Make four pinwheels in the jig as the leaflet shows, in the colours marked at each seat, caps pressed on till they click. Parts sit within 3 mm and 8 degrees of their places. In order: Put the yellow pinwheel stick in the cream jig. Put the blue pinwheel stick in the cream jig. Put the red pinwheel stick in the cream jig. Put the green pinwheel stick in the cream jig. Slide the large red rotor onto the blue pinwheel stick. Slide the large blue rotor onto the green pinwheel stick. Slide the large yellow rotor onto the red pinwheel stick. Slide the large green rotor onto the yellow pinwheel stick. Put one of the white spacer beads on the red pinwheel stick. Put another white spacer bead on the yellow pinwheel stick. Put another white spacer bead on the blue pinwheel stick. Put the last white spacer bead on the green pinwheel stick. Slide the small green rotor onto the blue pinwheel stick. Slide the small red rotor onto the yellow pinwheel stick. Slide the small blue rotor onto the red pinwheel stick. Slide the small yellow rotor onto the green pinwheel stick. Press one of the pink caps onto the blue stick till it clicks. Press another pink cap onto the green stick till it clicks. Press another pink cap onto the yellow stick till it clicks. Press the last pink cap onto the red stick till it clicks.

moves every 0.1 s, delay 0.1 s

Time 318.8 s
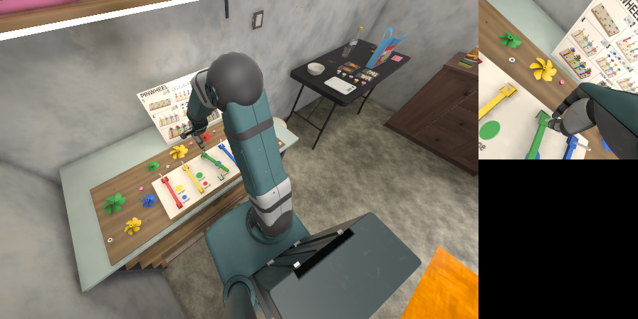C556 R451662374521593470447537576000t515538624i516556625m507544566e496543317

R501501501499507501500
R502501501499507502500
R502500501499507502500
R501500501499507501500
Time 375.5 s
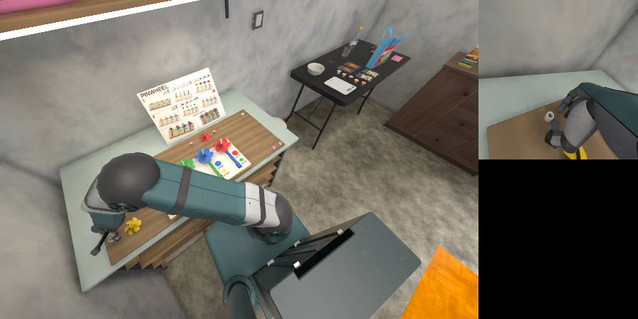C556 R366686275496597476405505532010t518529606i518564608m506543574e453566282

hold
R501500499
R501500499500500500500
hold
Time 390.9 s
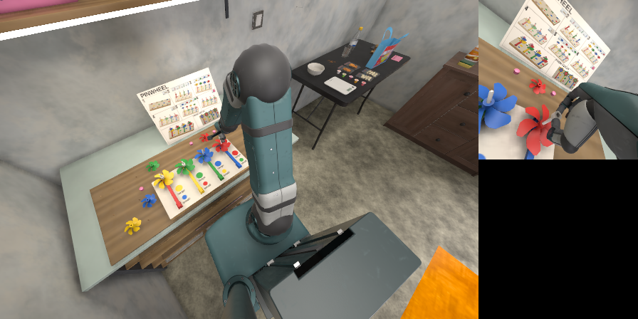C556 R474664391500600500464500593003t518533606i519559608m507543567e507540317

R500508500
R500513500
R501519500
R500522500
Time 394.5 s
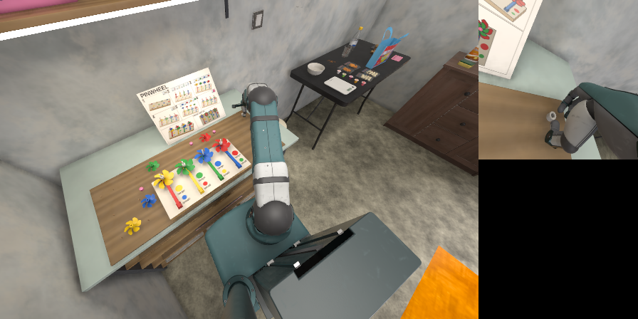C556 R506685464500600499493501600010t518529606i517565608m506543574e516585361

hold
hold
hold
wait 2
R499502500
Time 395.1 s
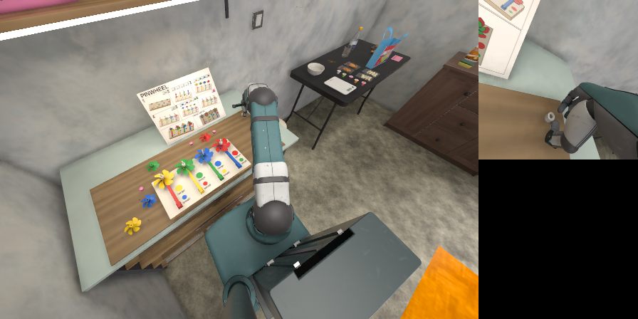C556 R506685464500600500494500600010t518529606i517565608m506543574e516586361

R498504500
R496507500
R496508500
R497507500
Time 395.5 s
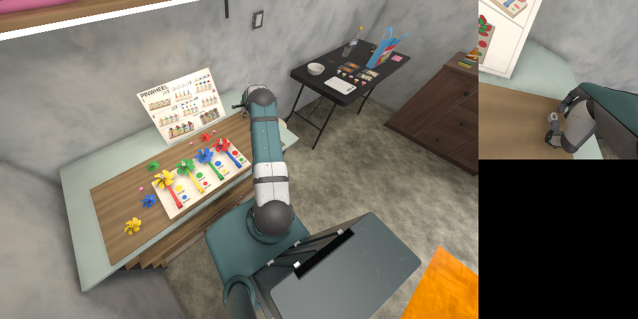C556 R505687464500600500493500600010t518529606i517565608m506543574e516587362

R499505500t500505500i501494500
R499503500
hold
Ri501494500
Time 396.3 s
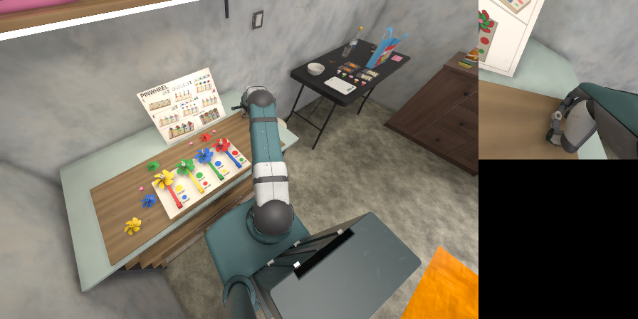C556 R504689465500600500493500600005t518531606i518559607m506543572e515588362

R500489500m501500497
R500485500m500500497
R500486499m500500497
R500491500
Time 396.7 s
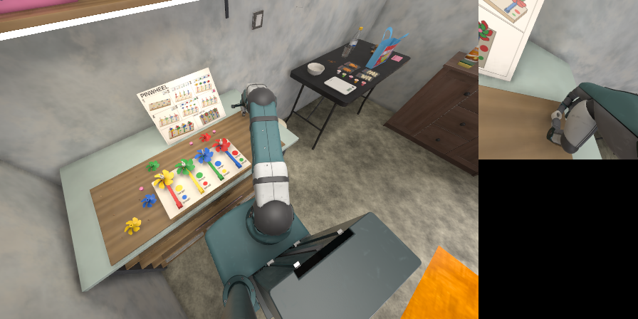C556 R504684465500600500493500600003t518533606i518559608m506543569e516586361

Rm500501498
hold
hold
R497498494500499500500
R493495487500498500500
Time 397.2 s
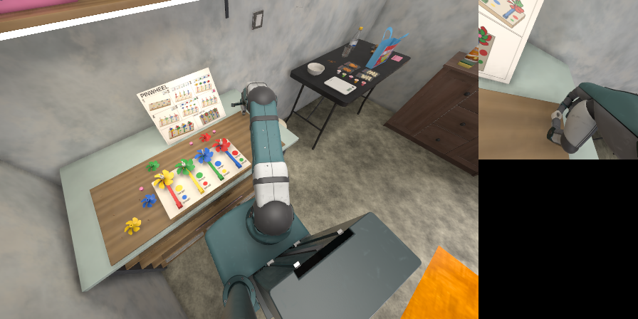C556 R504683464500600500493500600003t518533606i518559608m506544567e516585361

R485490475500497500500
R479487465500496500500
R476485458500495500500
R474485456500495500500
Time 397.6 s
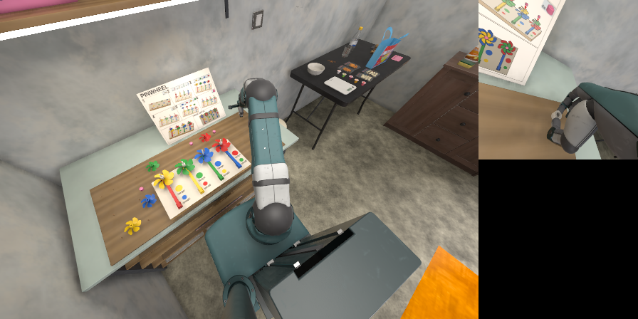C556 R499679455500600500489500599003t518533606i518559608m506544567e513575356

R473486455499495500500
R472486454499494500500
R472487454499494500500
R472488454499493500500
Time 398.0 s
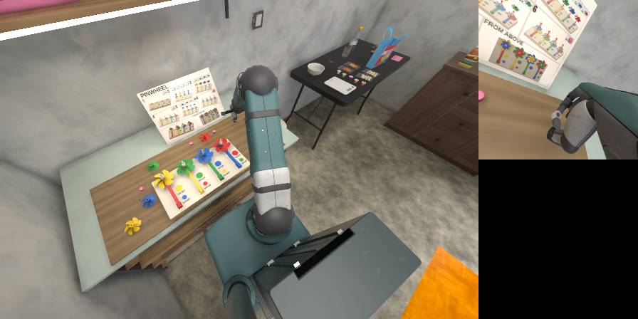C556 R489673436500600501481499598003t518533606i518559608m506544567e509561345

R471489454499493500500
R471489453499492500500
R471490453499492500500
R470490453499492500500
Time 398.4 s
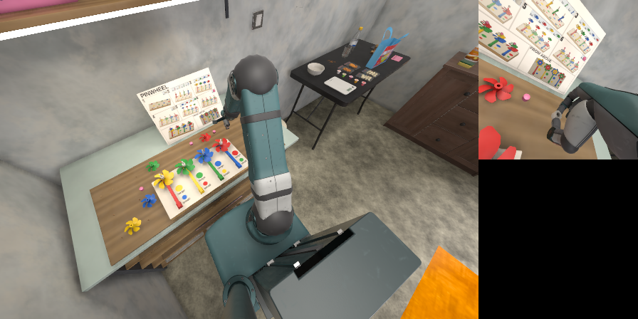C556 R478669417500600501471499596003t518533606i518559608m506544567e506551334

R470492453499491500500
R470494452499490500500
R470496452499490500500
R470497453499490500500
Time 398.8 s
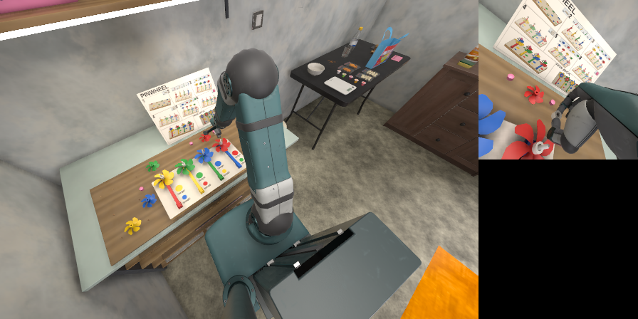C556 R466665398500600501459500591003t518533606i518559608m506544567e503544323

R471498454499490500500
R473499458499490500500
R479499468500492500500
R485500479500495501500
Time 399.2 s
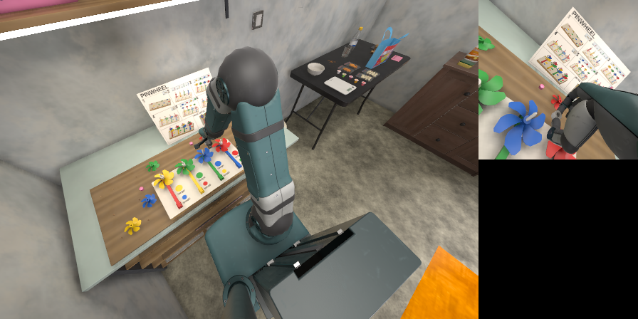C556 R456664380501600500447500584003t518533606i518559608m506544567e501540314

R491500489
R496500496499499500500
hold
hold
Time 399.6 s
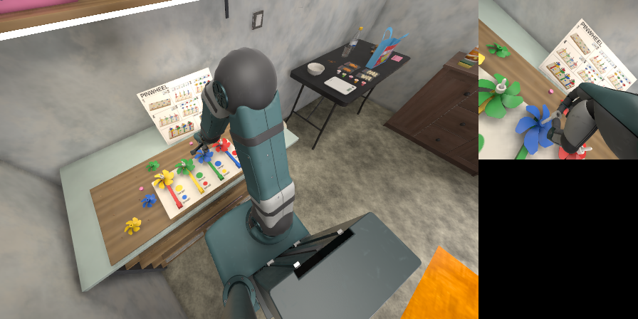C556 R452664374500600500443500582003t518533606i518559608m506544567e501539311

hold
hold
hold
R500502500
R500504500
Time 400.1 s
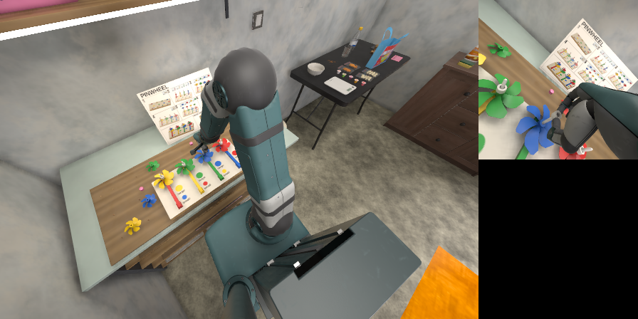C556 R452664374500600500442500582003t518533606i518559608m506544567e500539311

R500508500
R500512500
R500518500
R500522500
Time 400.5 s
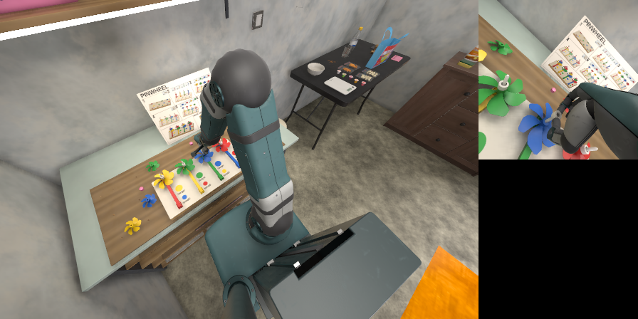C556 R452668374500600500442500582003t518533606i518559608m506544567e499541314

R500518500
R500511500
R500505500
Rt501501500i501496498
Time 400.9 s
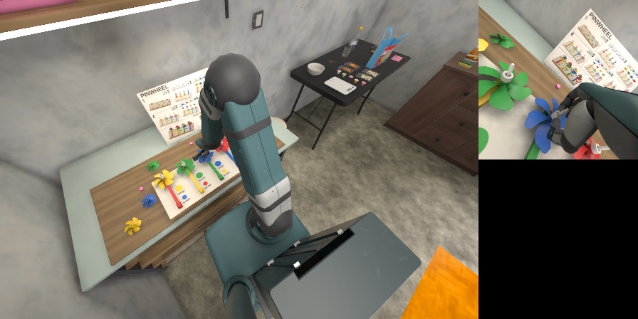C556 R452675374500600500442500582003t518533606i518559608m506544567e495544319

hold
hold
Ri500498499
R500501500t499500500i499500500
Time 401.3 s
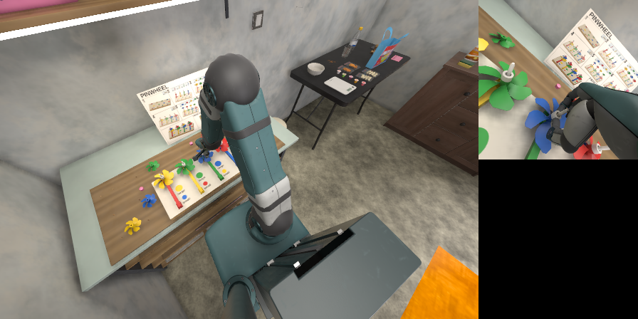C556 R452675374500600500442500582004t518533606i518559608m506544567e495544319

Rt499498500i499502500
Rt499496500i499504500
Rt500496501i500504500
R500499500t500497500i500504500
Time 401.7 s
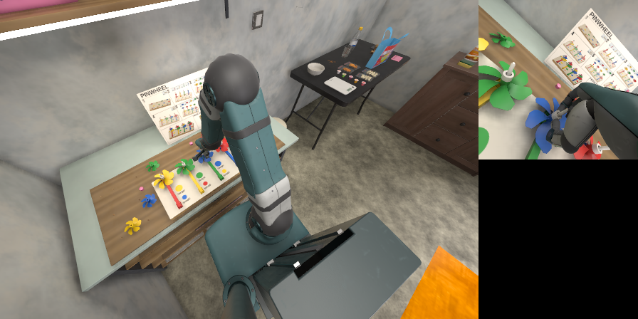C556 R452675374500600500442500582008t517530606i518562608m506544567e495544319

R500493500t500500499m500499504
R499487500t500501499m500499505
R492481499500498500500t500501500m500500506
R482479498500496500500m500500504
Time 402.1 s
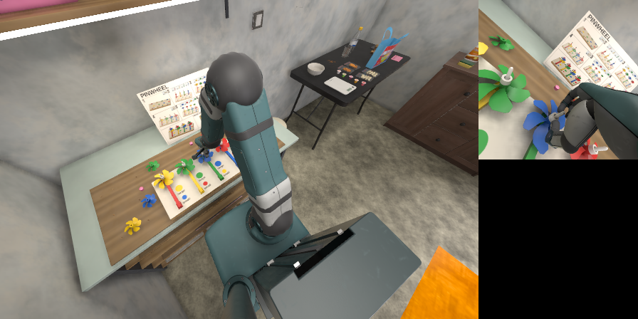C556 R451672374500600500442500582009t518529606i518565608m506543570e496543317

R469487496500494500500
R458499494500492500500
R451508493500490500500m500500501
R448511492500490500500
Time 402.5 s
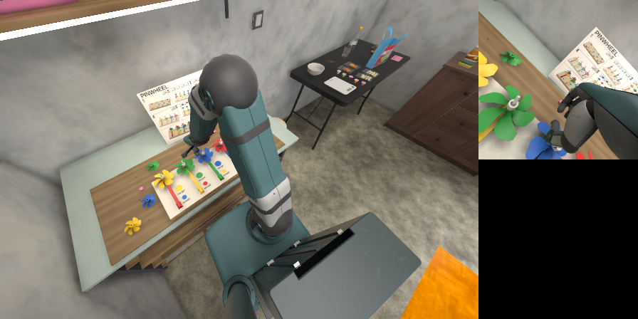C556 R438668372500600500434500575009t518530606i518565608m506543573e494543314

R448512491500491501500
R448513491500491501500
R447513491500492501500
R447514491500492501500
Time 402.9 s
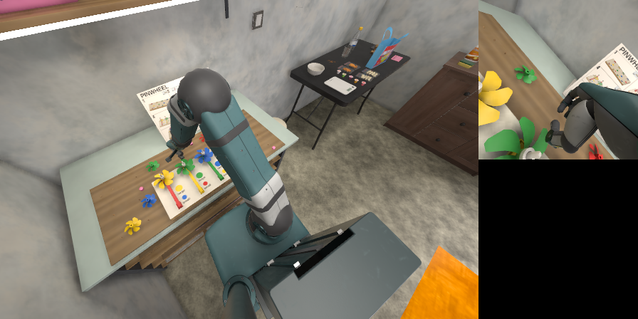C556 R417673369501600500425501566009t518530606i518565608m506543574e482549317

R448514491500492501500
R449514491500493501500
R451514492500494501500
R456514492500494501500
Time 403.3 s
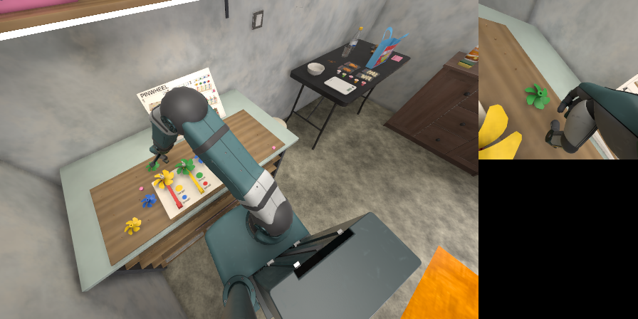C556 R395679366501600500418501558009t518530606i518565608m506543574e470559319

R466510494
R478506496500497501500
R490502498
R497501499
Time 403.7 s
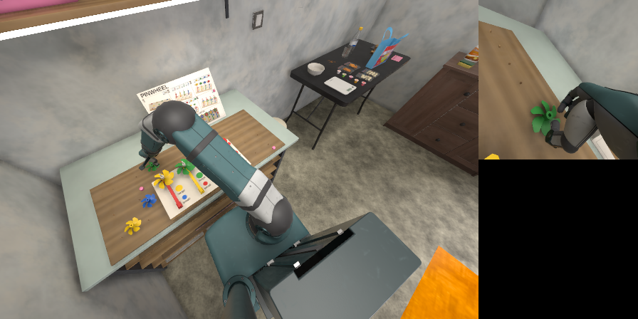C556 R383683364501600500415501553010t518530606i518565608m506543574e462567319

hold
hold
R500500500500500500500
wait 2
R500501498
R499504497
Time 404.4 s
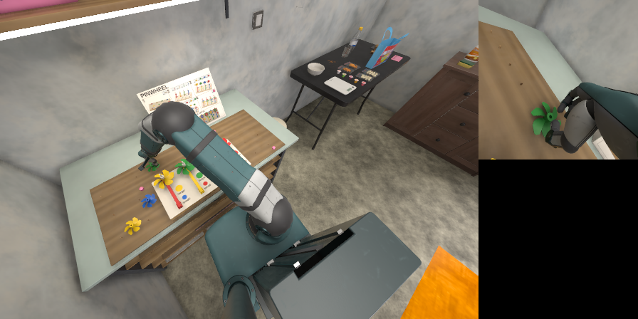C556 R383683364500600500415500553010t518530606i518565608m506543574e462568319

R498507496500499500500
R497509496
R498507497
R499505498t500505500i500494500
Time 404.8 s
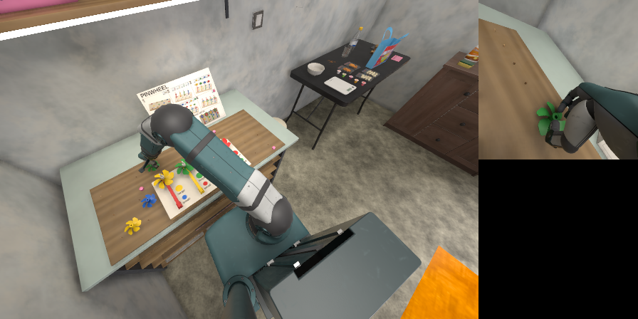C556 R382686362500600500415500552010t518530606i518565608m506543574e461569319

hold
R500502500
Rt500497500i500499499
Rt500499499i500498499
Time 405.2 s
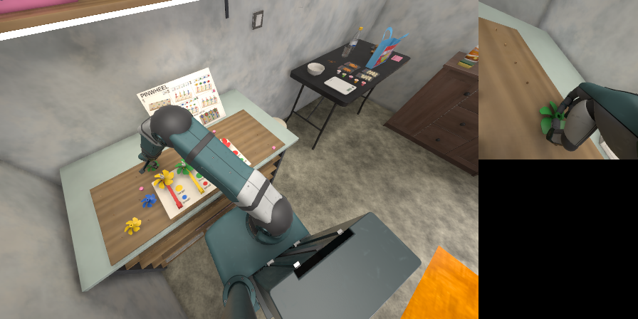C556 R382687362500600500415500552004t518533607i518560608m506543574e460570319

Rt501502498i501496498m500500497
R501499500t501505498i501495498
R501494500m500500497
R500489500t500505498i501494497m500500497
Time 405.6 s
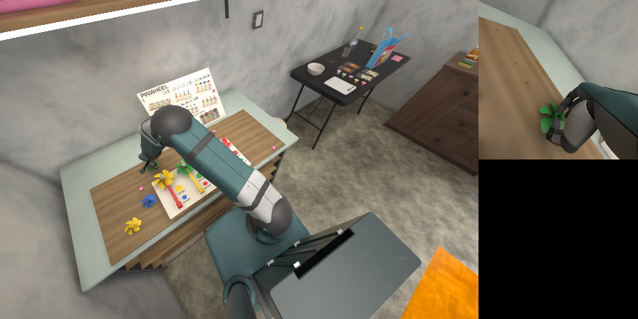C556 R382687362500600500415500552003t518533606i518559607m506543572e460570319

R500486500m500500497
R500486500m500500497
R500491500m500500497
Rm500500497
